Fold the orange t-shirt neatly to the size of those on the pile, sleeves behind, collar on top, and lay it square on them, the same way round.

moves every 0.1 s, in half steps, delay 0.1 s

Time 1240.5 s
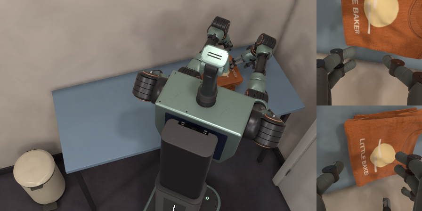C556 R606863559463592514409468473082t500450646i512549647m488549647e605822475 L584857580516597517406520473042t500530646i512471647m488471647e533823506

R490494510504502505500t500494500i500505500m500506500 L459488491499498507500
R489496511504502505500t500497500m500503500 L463488492501498508500
R487498513504502505500t500494500i500506500m500506500 L469490494499500507500
R490500513504502505500t500497500i500503500m500503500 L475492493499500507500
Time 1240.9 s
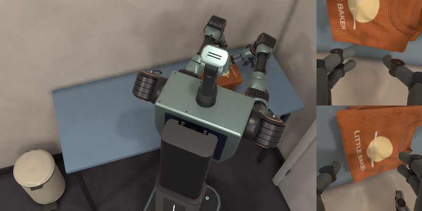C556 R604862562459590517410465473092t500445646i512554647m488554647e606821476 L576855579511598517405515472042t500530646i512471647m488471647e532825504

R490502513504502505500t500493500i500507500m500507500 L481494495
R490504510504502505500t500497500i500503500m500503500 L488494496
R490506510505502504500t500493499i500507499m500507499
R490506510505500504500t500497499i500503499m500503499
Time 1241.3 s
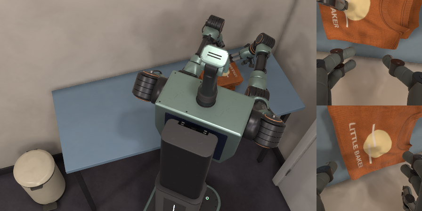C556 R602863565456588519411462474103t500439646i512560647m488559647e606819477 L572854578508598517405513472042t500530646i512471647m488471647e531827504

R490506510505500504500t500493500i500506500m500507500
R494508505502502504500t500498500i500502500m500502500
R495510504t500495500i500505500m500505500
R496512502502500501500t500498500i500502500m500502500
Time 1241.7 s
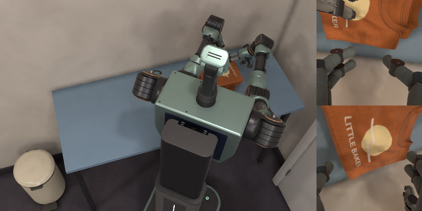C556 R600865567454586521412460474115t500434645i512565647m488565647e607818477 L572854578508598517405513472042t500530646i512471647m488471647e531827504

R496512499502500501500t500497500i500503500m500503500
R496514495t500498500i500502500m500502500
R498516496
R498518496i500501500m500501500
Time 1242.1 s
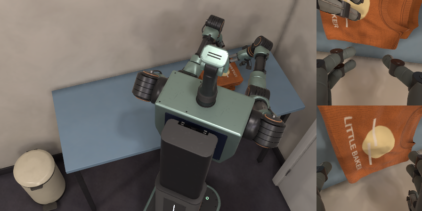C556 R600868568453586522413459474122t500430645i512569647m488569647e607818477 L572854578508598517405513472042t500530646i512471647m488471647e531827504

R498520496
R498522496
R496524495
R497524498t500499500
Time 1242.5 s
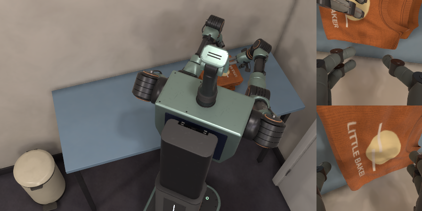C556 R600873568453586522413459474123t500429645i512570647m488570646e607818477 L572854578508598517405513472042t500530646i512471647m488471647e531827504

R497526498
R498524496
R498514496
hold
